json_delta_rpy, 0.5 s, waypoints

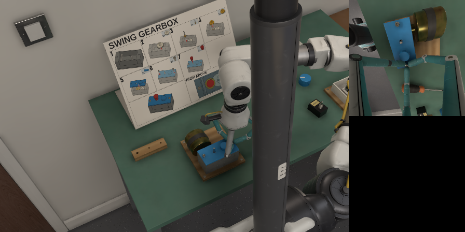R 395 -160 48, 1 0 -100, 74 -67 1, 8, tips 0 -11 167, 9 5 167, -9 5 167. Base. Camera -141 218 1055, 57 -22 -79, -44 -89 -7

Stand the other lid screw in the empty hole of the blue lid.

{"arm": {"position": {"x": -0.1, "y": 0.0, "z": 0.0}, "grip": 0.01, "thumb": {"thumb_x": 0.0, "thumb_y": 2.6, "thumb_z": -1.3}, "index": {"index_x": -4.0, "index_y": -1.8, "index_z": -1.7}, "middle": {"middle_x": 4.1, "middle_y": -2.0, "middle_z": -1.5}}, "base": {"forward": -0.1, "left": 0.1, "turn_left": 0.0}}
